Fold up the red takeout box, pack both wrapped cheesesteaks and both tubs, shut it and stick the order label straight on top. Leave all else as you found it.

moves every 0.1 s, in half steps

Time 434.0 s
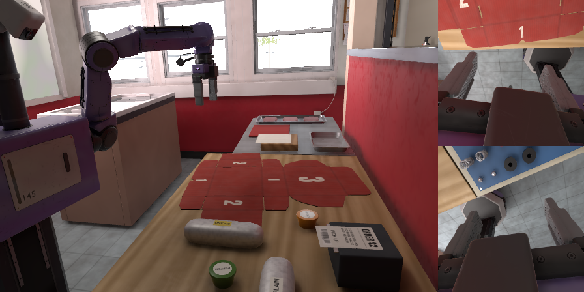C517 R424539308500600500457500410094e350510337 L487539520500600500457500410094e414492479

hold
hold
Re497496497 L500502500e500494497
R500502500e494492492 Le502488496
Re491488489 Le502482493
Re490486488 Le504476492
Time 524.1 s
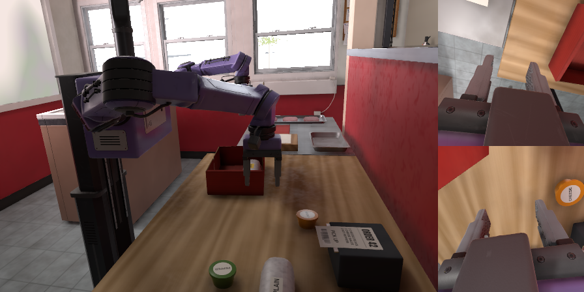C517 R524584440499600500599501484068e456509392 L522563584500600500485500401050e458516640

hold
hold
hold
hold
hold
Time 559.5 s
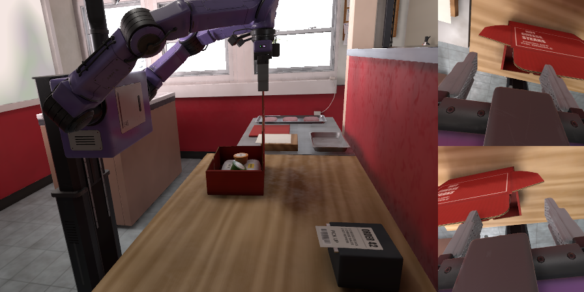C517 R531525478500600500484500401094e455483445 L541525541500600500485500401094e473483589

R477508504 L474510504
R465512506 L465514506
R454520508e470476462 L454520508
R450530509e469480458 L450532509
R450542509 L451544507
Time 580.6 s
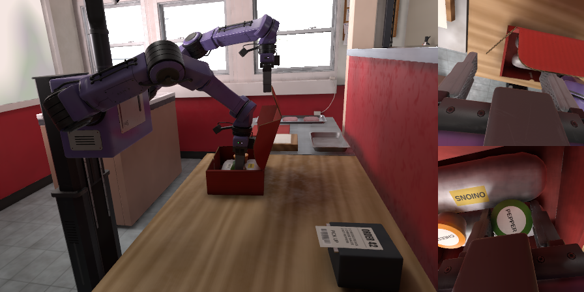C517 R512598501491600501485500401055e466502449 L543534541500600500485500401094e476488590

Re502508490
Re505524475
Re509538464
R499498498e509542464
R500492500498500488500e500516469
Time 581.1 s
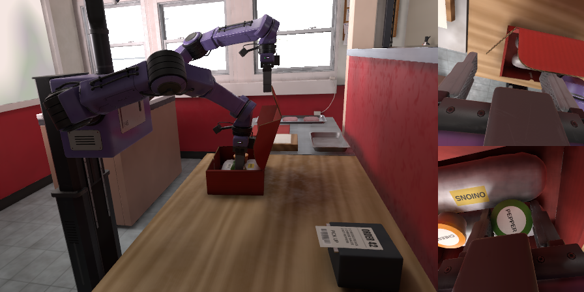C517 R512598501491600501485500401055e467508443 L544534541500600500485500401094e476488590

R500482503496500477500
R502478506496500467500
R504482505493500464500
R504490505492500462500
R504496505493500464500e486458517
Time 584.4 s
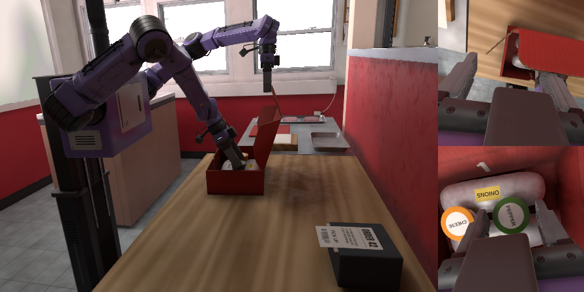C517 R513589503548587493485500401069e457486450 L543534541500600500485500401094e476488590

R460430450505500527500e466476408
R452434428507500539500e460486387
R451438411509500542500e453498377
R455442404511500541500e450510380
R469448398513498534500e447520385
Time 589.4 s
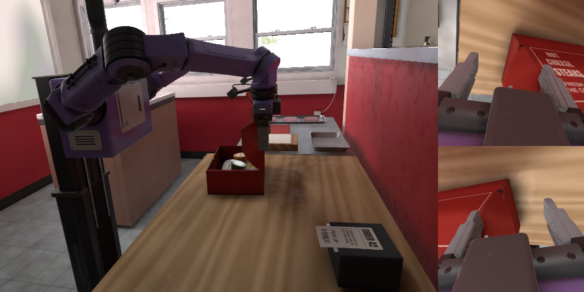C517 R529561464504598520480520404091e452496417 L544561555498598480490480403091e474499611

R449508520500502494500e467490467 L443508498498500494500
R438510513498502491500 L438510511498498491500
R434516512499500490500 L437514512498500491500
R434522512499498490500 L437522512498500491500
R438530511499498490500 L439530512498500491500
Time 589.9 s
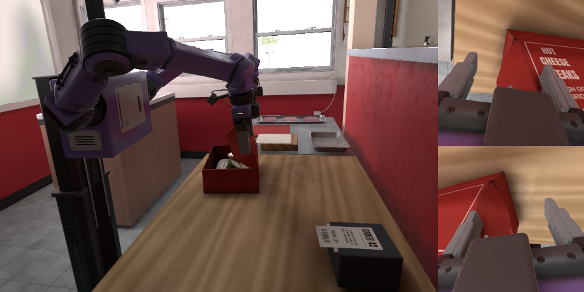C517 R516564467511597520481521404094e443492409 L530564556504598478489479403094e464500622

R442536509498500491500e470498473 L441536511499500490500
R445542510498500491500e475502477 L445540510499502490500
R450546509498500491500e482504481 L450546509499502490500e470538541
R457552508497500490500e487504485 L457552508498500491500
R462558508497500490500 L461558507498500491500
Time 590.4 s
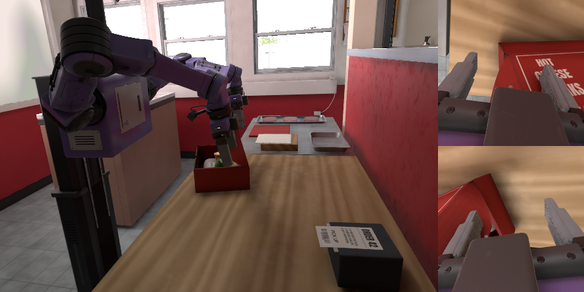C517 R504574469519596518483522404094e437492403 L518573558513596477487479403094e456507633

R468562506497498490500 L468564506498500491500
R474560504498498491500 L475562505499502490500
R484540503 L484542503
hold
hold
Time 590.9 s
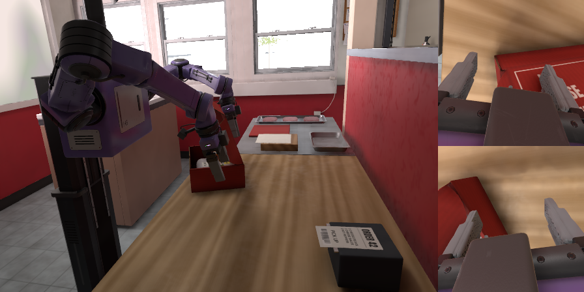C517 R498584470525595518485522404094e438493403 L513582558519595475487477403094e452513637

hold
R503500500
R502500499 L498516504504504499500
R498494486 L500510518
R491486474497500503500 L503494531
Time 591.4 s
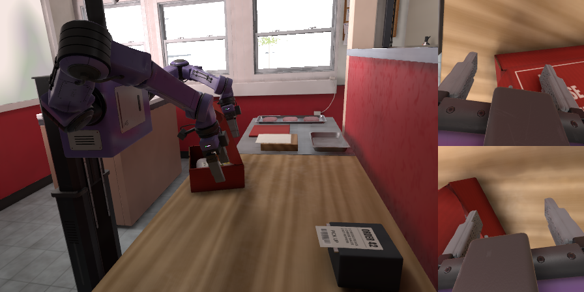C517 R498584468524595517484522404094e437494402 L512582559518595475488477403094e451514637

R472466476490498513500e475488492 L507456533506506500500
R453448490484498524500e483470511 L516418518506504500500
R440434501479496531500e489454527 L533410498515504508500
R432432503477496532500e490448535 L550430481524504516500
R420442508482496526500e481452527 L564454467531504521500
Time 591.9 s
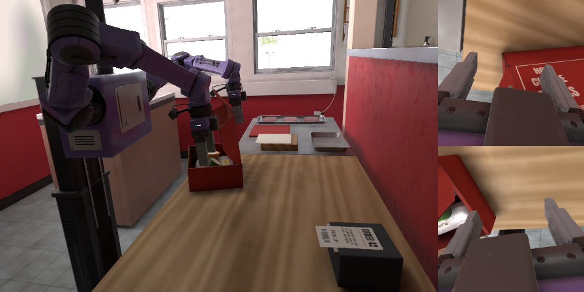C517 R486571466506600504484505401094e432487404 L519567561511598486486487402094e455505632

R406452516487498519500e468458514 L566470457532504523500
R397464530e460464508 L544486444524504516500
R401470544e466468513 L520498434513502510500
R433480570e498466538 L500508429505500503500
R470488594e536464567 L493512433
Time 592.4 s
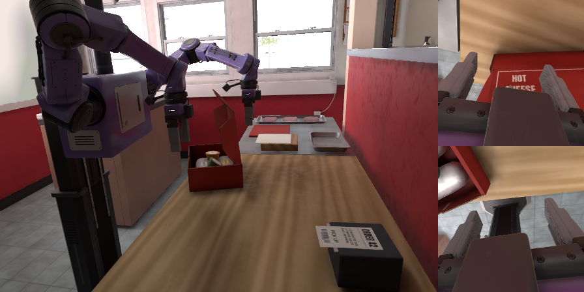C517 R466564476501600500484500401094e426478408 L526565547500600500485500401094e471493609

R502498611e561468590 L494512455
R520500617e567476598
R524500618e564486600 L500502497
R523500617e558494600
R520500617e551500601
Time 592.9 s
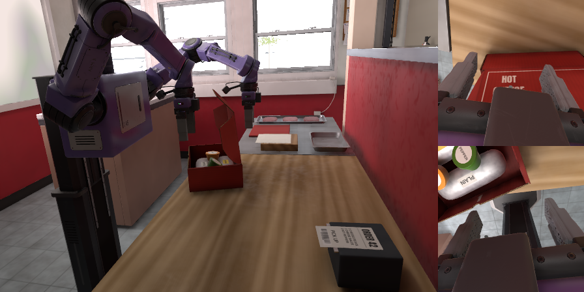C517 R470563502500600499484499401094e439472431 L526566543500600500485500401094e473492605

R521502608e543506594
R514502575503500500500
R505502537
hold
hold
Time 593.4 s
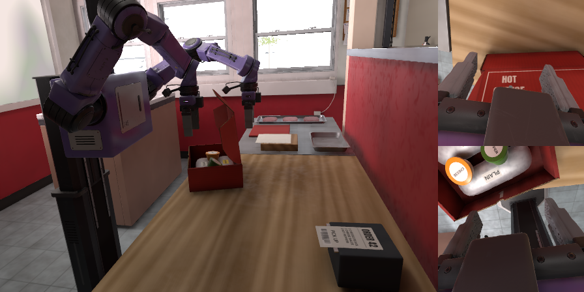C517 R472564515500600500484500401094e445473444 L526566543500600500485500401094e473492605

L499500498
R497504503500498500500 L502500509
R478524514500486500500 L513496546
R454546526500476500500 L523490586e479516552
R439564533500470500500 L529486614e472524566
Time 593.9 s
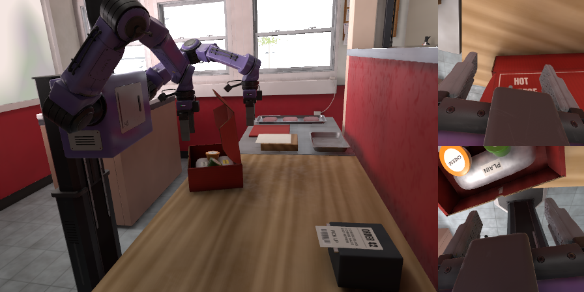C517 R467569517500600500494500400094e446474446 L529565553500600500485500401094e471493610

R442570536500470500500 L528482623e468524564
R458576528500478500500 L524474621e465520558
R476580518500486500500 L516462615e462516554
R491580511 L499442603
R498582507 L484424592
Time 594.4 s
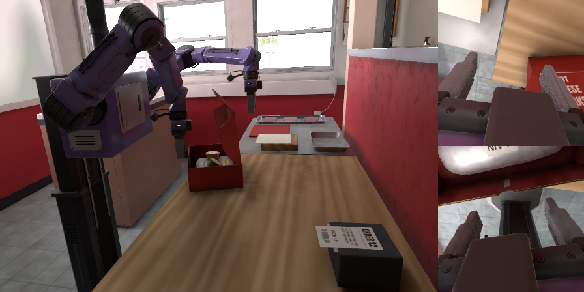C517 R460588522500600499508499400094e451479457 L532557580500600499485499401094e462498624

R501580507e526536540 L472410584
R502576506 L468412574
R511550504 L478440548
R520524502 L490472522
R521504500
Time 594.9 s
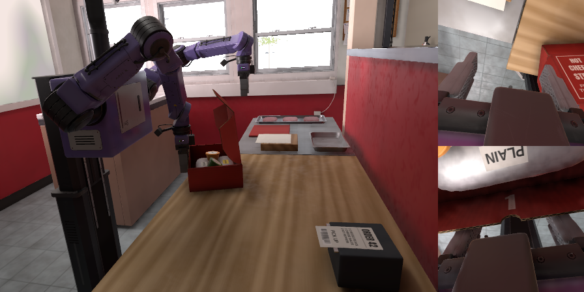C517 R462600524500600500508500400094e456486464 L526543592500600499485499401094e452497630

R517500499500502500500
R520498499500506500500 L500498497
R524500498500508500500
R531500497500508500500
R537500495500510500500
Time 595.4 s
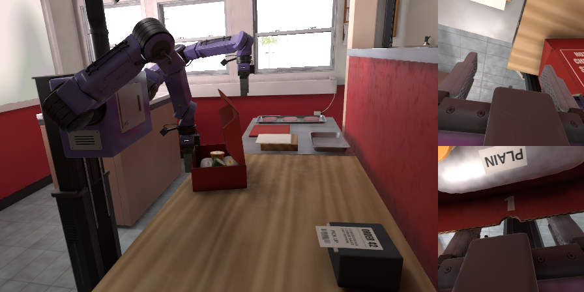C517 R467600524500600500504500400094e457487463 L526542592500600500485500401094e452497630

R540500495500512500500e510512487
R543500495502512499500
R541500496502512499500
R543500495500512500500
R543500495500512500500 L500500500
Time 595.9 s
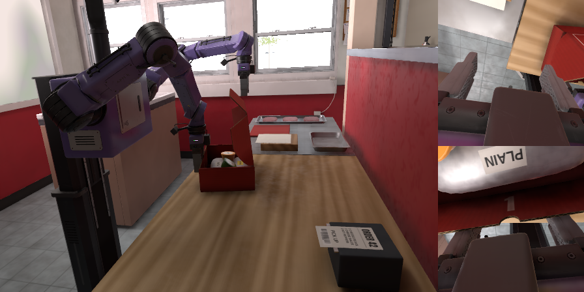C517 R477600523500600500494500400094e459490461 L526542592500600500485500401094e452497630

R541500496500512500500
R540500495500512500500
R535500494500510500500
R529500497500508500500
R521500498500506500500 L496498495
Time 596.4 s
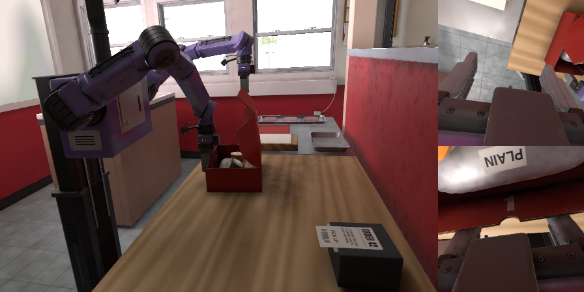C517 R485600522499600500487500401094e461492461 L526543592500600500485500401094e452497630

R517500499500506500500 L478486471
R509498498 L456472445
R494486500e498492491 L442464426e488476492
R480468498e488478486 L440462420e491472489
R481440493e481464474 L447470416e499468480
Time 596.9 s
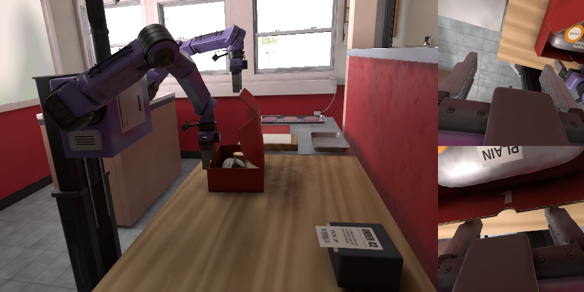C517 R484596522500600500485500401094e460491460 L516536578500600500485500401094e450493629

R490420485e475456464 L459476414e505462469
R503410476502500499500e471456456 L476488413e518462459
R515414471500500497500e471460456 L489494410e524464451
R537434466499500493500e479472466 L496500409e528468447
R559456461497500487500e486484475 L499500415e528472447
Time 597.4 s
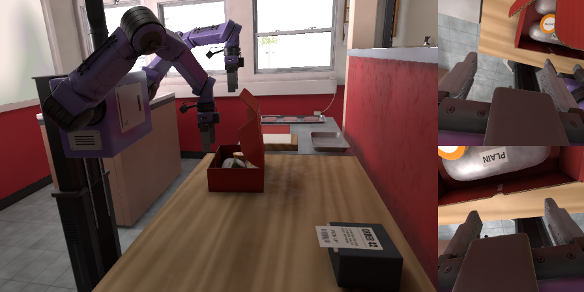C517 R488578516503600500485501401094e454482451 L512534557500600501485501401094e454484619

R573478459496500483500e494494484 L499500443
R574492461494500481500e499500490
R552500474497500487500
R525500489
hold
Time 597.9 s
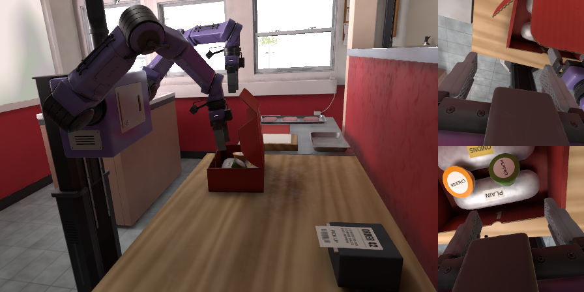C517 R500576510513599498485500401094e454482448 L512534552500600500485500401094e456482615

hold
hold
R506500500500500500497 L523500493
R514502501 L546498490
R520502502500500500497 L561498485
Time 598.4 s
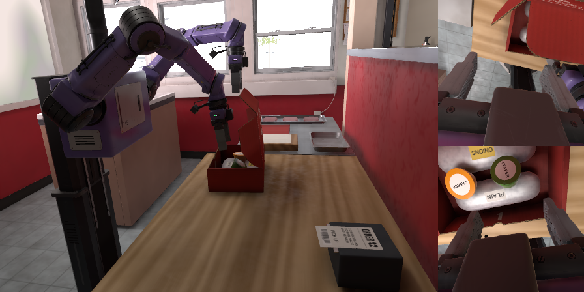C517 R502576510513599498485500401087e454482449 L517533551500600500485500401094e458481613

R523504499 L561496485
R533518496502500506497 L558494488
R542536494503500513500 L555492490e530508464
R549552493503500516497 L555494490e531512466
R547560494503498516500 L553498492
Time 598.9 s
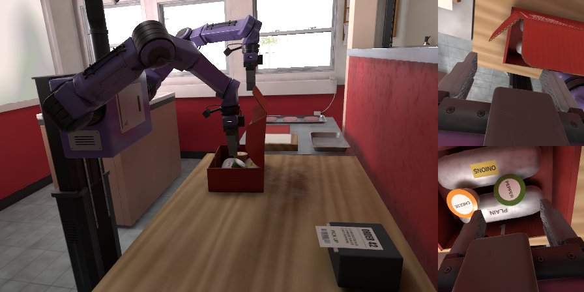C517 R511583509505600499485500401082e460490450 L531532549499600500485500401094e466482603

R533566496502498512497 L537500495
R517568499
R504560499500500500497e518538509
R500546500e513530502
R500528500
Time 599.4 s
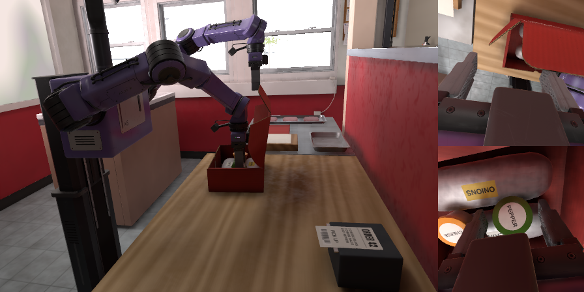C517 R514597509501600500486500401076e466502452 L534532549500600500485500401094e468483600

hold
hold
hold
R500498500500500500497
R500498500500500500497
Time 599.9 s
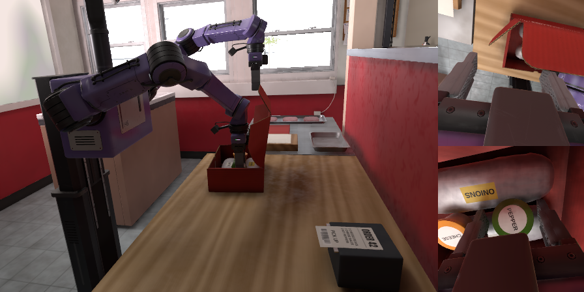C517 R514598509501600500485500401073e466503452 L534532549500600500485500401094e468483600

R500500500500500500497
hold
R500500500500500500497
hold
R500500500500500500497
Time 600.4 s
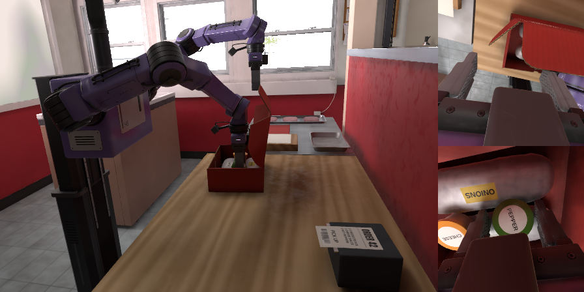C517 R514598509501600500485500401063e466503452 L534532549500600500485500401094e468483600

hold
R499500498500500500497
hold
R500498500500500500497
hold
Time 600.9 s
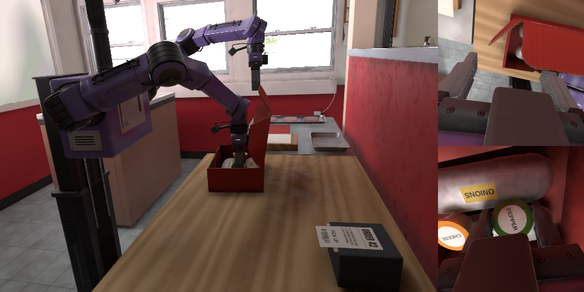C517 R514598509501600500485500401058e466503452 L534532548500600500485500401094e468483600

R500500500500500500497
hold
R500500500500500500497
R500500500
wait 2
Re504508492
Re507522478
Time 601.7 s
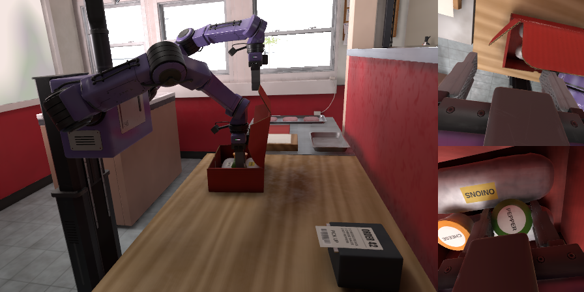C517 R514598509501600500485500401055e466503452 L534532549500600500485500401094e468483600

Re511538467
Re510546463
R500492500498500488500
R501482502496500474500e491478484
R503478500495500463500e486454496
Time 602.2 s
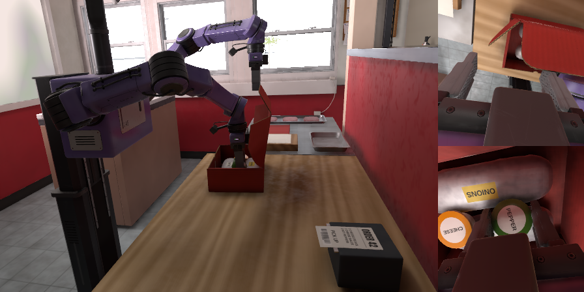C517 R514596509508600499485500401055e467507446 L534532548500600500485500401094e468483601

R503482500492500460500e484452506
R503488500492500460500
R503494500493500461500
R503494500493500461500
R500496500493500461500e483462538
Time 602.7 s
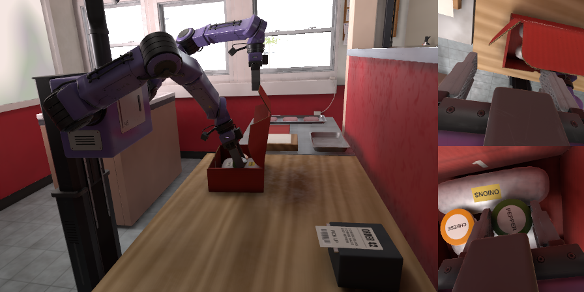C517 R515594509540592494485500401055e463496450 L534532548500600500485500401094e468483600

R500494500493500461500e489476536
R500496500493500461500
R503496500497500471500
hold
hold
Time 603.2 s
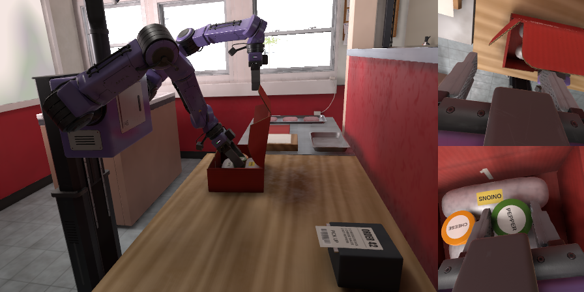C517 R516593509561578491485500401055e461492457 L534532549500600500485500401094e468483600

hold
R497504500
R497506500e504508499
R498510501499500498500e506510500
R500510500
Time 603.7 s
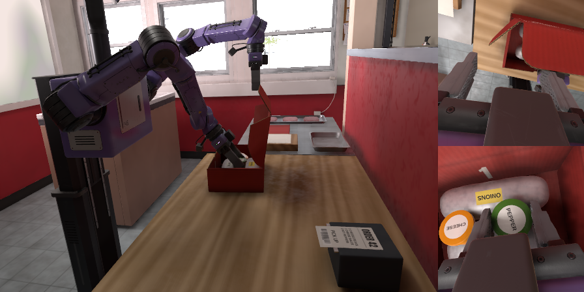C517 R515594509562578491485500401055e461493457 L534532549500600500485500401094e468483601

hold
hold
hold
R497502500501500502514
hold
hold
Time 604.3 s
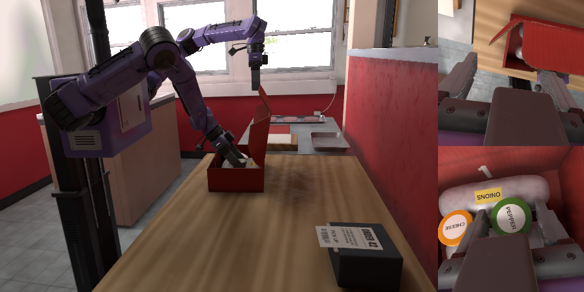C517 R515595509562578491485500401069e461493457 L534532549500600500485500401094e468483601

R500500500
hold
hold
R496478501
R489454499
R480434488501500507500
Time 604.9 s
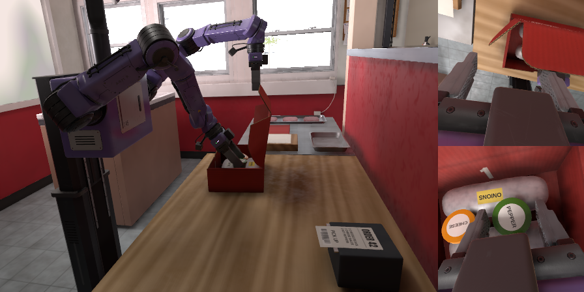C517 R514591509562578491485500401069e460491456 L534532549500600500485500401094e468483600

R473430471503500519500e471458435 L496498501
R462430446506500535500e466468398 L480496501
R451432424509500548500e462482372 L463494503
R448436411511500553500e455496363 L456482503
R453438404513500552500e453510367 L460468505
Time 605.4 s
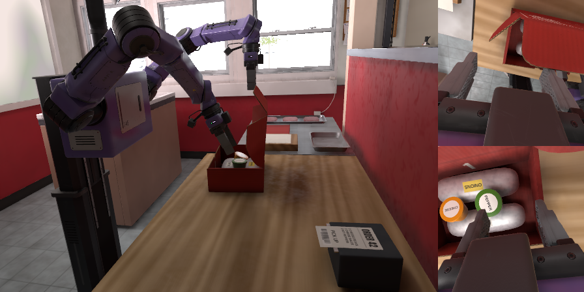C517 R506575496539592495485501401069e452484433 L529531549500600500485500401094e465481604

R467450397513498544500e451526374 L480456501
R484462388517498535500e447536382 L505454496
R497472382519498529500e446544393 L529470488
R504476378521498524500e445546408 L542488485
R507476379521498522500e447544422 L532500488
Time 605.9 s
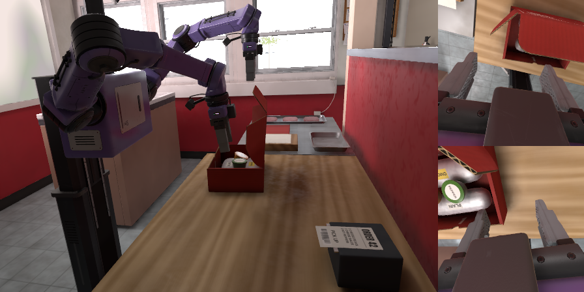C517 R502566471512599509486510402069e440492406 L530523548500600500485500401094e465479600

R505478388520498520500e454540439
R502484425512498514500e472526464 L501500502
hold
R501498492500500503500
hold
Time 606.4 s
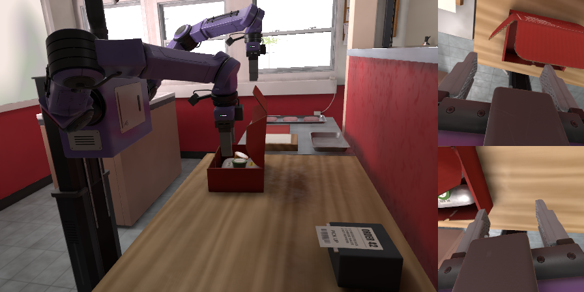C517 R503562456502598518486518403069e434497398 L532523547500600500485500401094e466480598

hold
hold
hold
hold
L497498500
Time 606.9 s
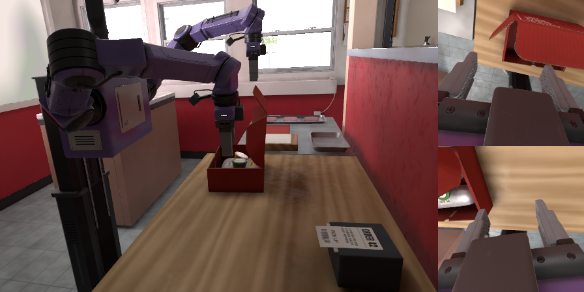C517 R503562455502598517485518403069e434497398 L532523547500600500485500401094e466480598

hold
hold
hold
R500500500500500500525 L509510498
L516518497
L521526498
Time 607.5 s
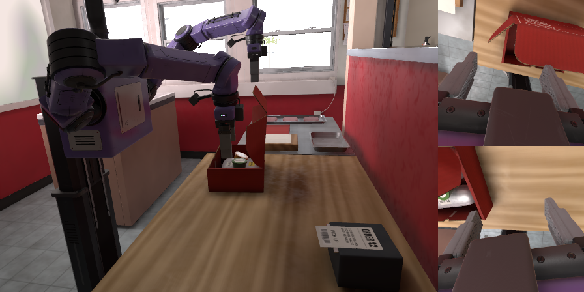C517 R503562455502598517485517403094e434497398 L534525547500600500485500401094e467480598

L517526499
L500524500
L480518504
L461522507
L452530509e482504541
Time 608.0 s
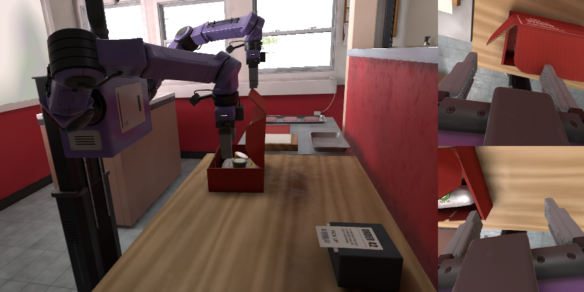C517 R503562455502598517485518403094e434497398 L531531547500600500485500401094e467481600

L452540509e484510543
L457546508e488512539
L465552506e492512531
L473556505e498514525
L487560503e506518516
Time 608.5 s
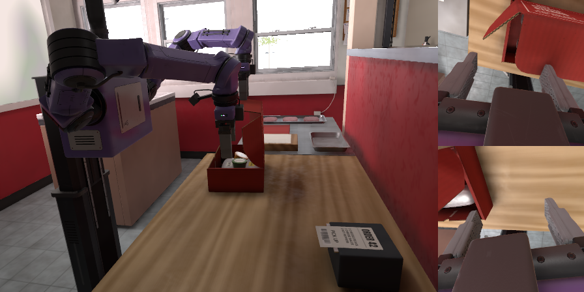C517 R503562455502598517485517403094e434497398 L522542549500600500485500401094e464484609

L494556502e508518512
L478524514e490510522
L458490531e468502540
L467480560497500500500
L490494587493500501500
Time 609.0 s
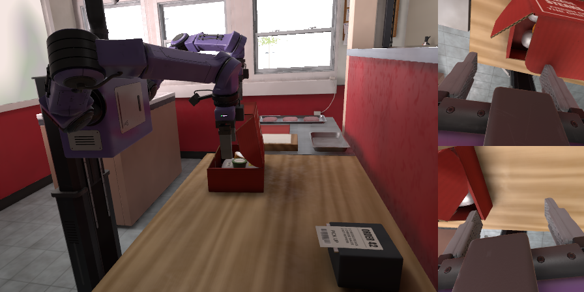C517 R503562455502598518485518403094e434497398 L516544555500600498485498401094e460486617

L516512602490500503500
R507500502 L530522606490500503500e475556560
R532498494 L537526602490498503500e480556551
R558494485503500500500 L540528594490500503500e487552540
R574492482504502499500 L552534571488500502500
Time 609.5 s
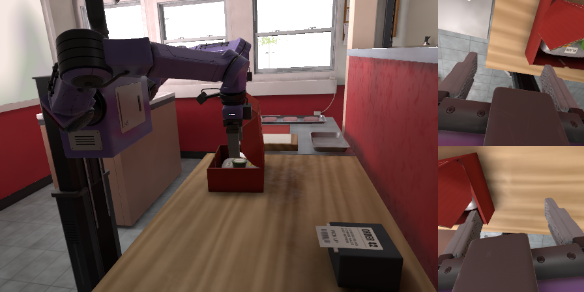C517 R510562454502598518485518403094e437497400 L523550579498599488485488402094e453498630

R578494487504502499500 L566542544488500502500
R569496507504504499500 L574546510490498501500
R557496527503506497500 L575544486491498502500
R540498544502506499500e537502537 L563536463493498501500
R527498550499508498500e533500535 L546524446494496500500
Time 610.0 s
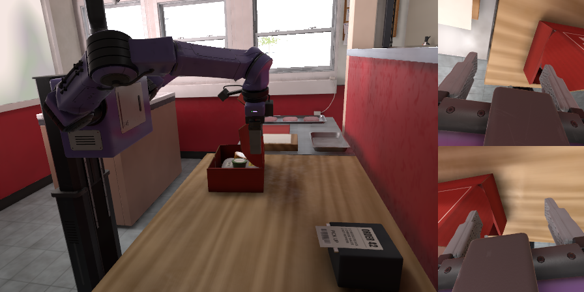C517 R524561459503598520482521404094e447498408 L538560579496598480486480403094e463501625

R515500537 L528512434497492497500
L514502430499492498500
R500500503502500499500 L504498449499494498500
hold
hold
